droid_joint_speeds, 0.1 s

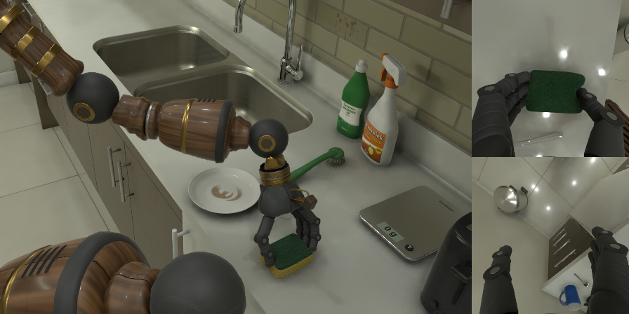R joints 52 0 61 0 -113 -90, 699 -237 1114, 0 0 -100, 0 100 0, 126, tips 0 -75 145, 23 74 147, 0 74 147, -23 74 147. L joints 39 8 48 -156 71 -138, 730 255 930, 31 -26 -91, -64 -76 0, 76, tips 0 52 145, 23 -40 147, 0 -42 147, -23 -42 147. Torso joints 931. Camera 783 -490 1680, -18 79 -58, 97 25 4

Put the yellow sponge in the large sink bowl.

[0.01, 0.01, -0.03, 0.01, 0.02, 0.00, 0.00, 0.000, 0.000, 0.000, 0.000, 0.000, 0.000, 0.000, 0.000, 0.000, 0.000, 0.000, 0.000, -0.42, 0.17, 0.66, 0.15, 0.24, 0.07, 0.52, 0.000, 0.000, 0.000, 0.000, 0.000, 0.000, 0.000, 0.000, 0.000, 0.000, 0.000, 0.000, 0.000]
